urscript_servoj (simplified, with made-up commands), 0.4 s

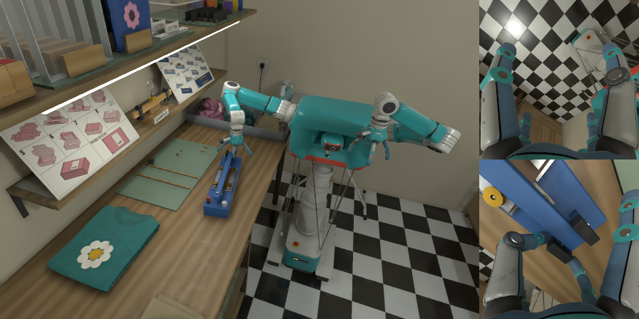R joints -42 99 46 127 -80 87 22, 277 -466 937, -1 -2 -100, -99 -16 2, 40, tips 0 -26 123, 89 0 114, 0 27 123, -92 0 113. L joints 107 47 -53 93 -66 115 -11, 399 130 1164, 1 0 -100, 0 -100 0, 126, tips 0 73 123, 73 0 123, 0 -73 123, -73 0 123. Torso joints 381. Base. Camera 1439 -85 1773, -78 -24 -58, -32 95 4
right: servoj([-0.7294, 1.7262, 0.8116, 2.2124, -1.3900, 1.5196, 0.3884])
right: rq_move(174)
right: set_thumb([0.000, -0.026, 0.123])
right: set_index([0.089, 0.000, 0.114])
right: set_middle([0.000, 0.027, 0.123])
right: set_ring([-0.092, 0.000, 0.113])
left: servoj([1.8712, 0.8243, -0.9259, 1.6301, -1.1494, 2.0109, -0.1988])
left: rq_move(0)
left: set_thumb([0.000, 0.073, 0.123])
left: set_index([0.073, 0.000, 0.123])
left: set_middle([0.000, -0.073, 0.123])
left: set_ring([-0.073, 0.000, 0.123])
set_torso([0.381])
set_base([0.000, 0.000, 0.0000])

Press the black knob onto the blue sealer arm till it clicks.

right: servoj([-0.7110, 1.7149, 0.8435, 2.2093, -1.3680, 1.5664, 0.3877])
right: rq_move(164)
right: set_thumb([0.000, -0.029, 0.123])
right: set_index([0.095, 0.000, 0.109])
right: set_middle([0.000, 0.029, 0.123])
right: set_ring([-0.096, 0.000, 0.109])
set_base([0.000, 0.000, -0.0002])
